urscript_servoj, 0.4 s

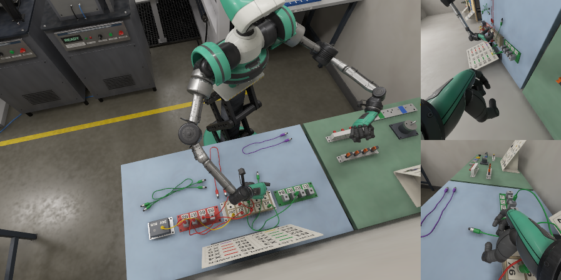R joints 48 53 -61 62 121 -69 -52, 465 -282 914, -37 33 -87, 64 77 1, 26, tips 16 18 106, 16 76 108, 6 43 75, -10 40 66, -21 39 59. L joints 56 38 -45 63 113 -59 -137, 659 176 1090, 79 -34 -51, 40 92 1, 15, tips 17 -26 106, 17 -68 108, 6 -43 74, -10 -40 66, -21 -39 59. Torso joints 383. Base. Camera 610 -649 2021, -38 27 -88, 62 78 -3
servoj([0.8360, 0.9190, -1.0652, 1.0840, 2.1050, -1.2007, -0.9045]) # right
rq_move(186) # right
set_thumb([0.016, 0.018, 0.106]) # right
set_index([0.016, 0.076, 0.108]) # right
set_middle([0.006, 0.043, 0.075]) # right
set_ring([-0.010, 0.040, 0.066]) # right
set_little([-0.021, 0.039, 0.059]) # right
servoj([0.9860, 0.6574, -0.7819, 1.0998, 1.9722, -1.0265, -2.3982]) # left
rq_move(216) # left
set_thumb([0.017, -0.026, 0.106]) # left
set_index([0.017, -0.068, 0.108]) # left
set_middle([0.006, -0.043, 0.074]) # left
set_ring([-0.010, -0.040, 0.066]) # left
set_little([-0.021, -0.039, 0.059]) # left
set_torso([0.383])
set_base([0.000, 0.000, 0.0000])

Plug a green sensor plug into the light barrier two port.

servoj([0.7541, 0.8958, -1.0787, 1.1642, 2.0778, -1.1039, -0.9027]) # right
rq_move(185) # right
set_middle([0.006, 0.043, 0.074]) # right
set_ring([-0.010, 0.040, 0.067]) # right
set_little([-0.022, 0.039, 0.059]) # right
set_thumb([0.017, -0.025, 0.106]) # left
set_ring([-0.010, -0.041, 0.065]) # left
set_base([0.000, 0.000, 0.0002])
